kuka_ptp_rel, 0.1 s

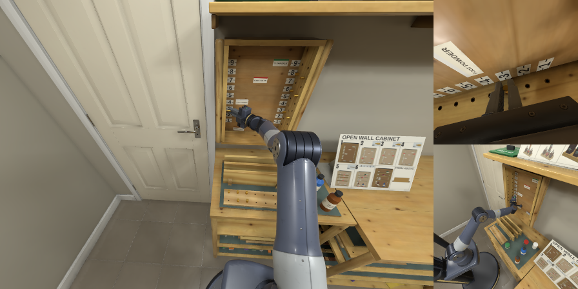R joints -10 57 52 -73 -49 -26, 774 292 1170, 56 83 0, 1 -1 -100, 10. Torso joints 528. Base. Camera 24 176 1563, 73 20 -65, 26 -97 0

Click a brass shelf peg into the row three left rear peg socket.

PTP_REL {A1 -0.53, A2 0.01, A3 -0.08, A4 0.24, A5 0.50, A6 -0.12}
GRIP(0.5)
